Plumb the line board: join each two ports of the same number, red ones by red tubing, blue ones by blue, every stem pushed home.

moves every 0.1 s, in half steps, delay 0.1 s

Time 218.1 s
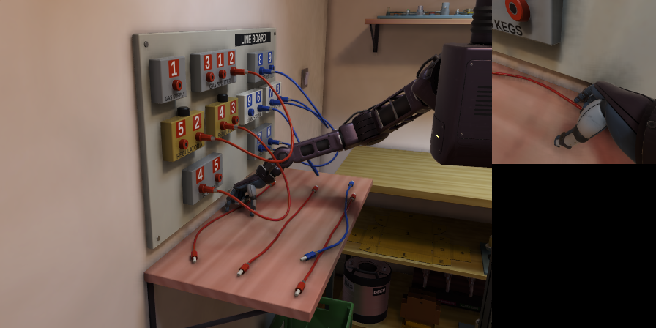C517 R496632561482587454408501539046t513500605i512580605m505537563r492534556l482533550e589571570

R550494471493500488500
R550496471495500489500
R550496471495500489500
R552496472495498489500
R552496472497498491500
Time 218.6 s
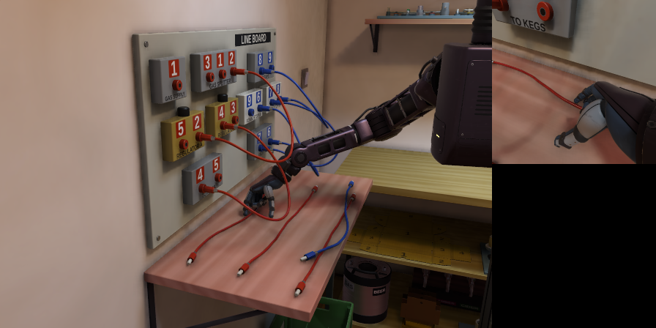C517 R509631554489586450409511539045t513500605i513579605m505537563r492534556l482533550e599569575

R552496472497500493500e532484517
R550496471497500493500
R550498471
R550498471498500496500
R549498473
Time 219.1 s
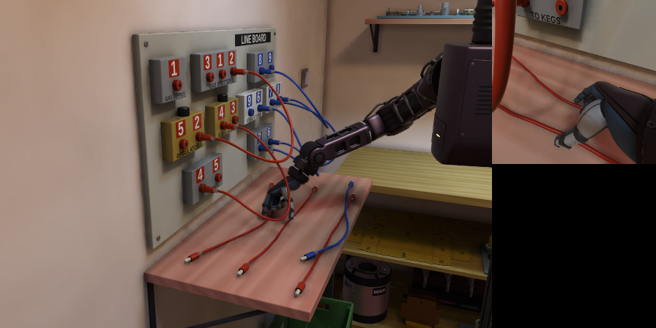C517 R523630547495585448409518538045t513500605i513579605m505537563r492534556l482533550e608566579

R544496474499498497500
R524486485
R506472494
R498456499
R498448499
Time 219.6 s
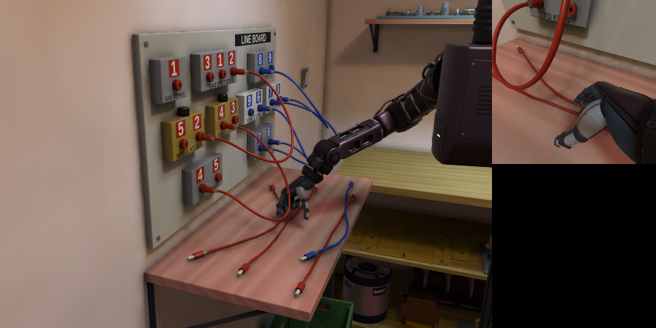C517 R531627543497585447409520538045t513500605i513579605m505537563r492534556l482533550e613564581

R499462497
hold
hold
hold
hold
hold
